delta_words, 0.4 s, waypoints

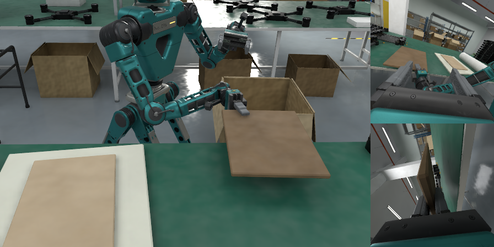R 211 557 1019, 26 0 -97, 0 100 0, 18. L 191 391 1269, -18 7 -98, -98 -13 17, 94. Camera 635, 1 50 87, 100 -1 0

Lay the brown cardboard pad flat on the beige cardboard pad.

R left 125 up 17 near 81 tipaway 1 ccw 11 close 8 L right 0
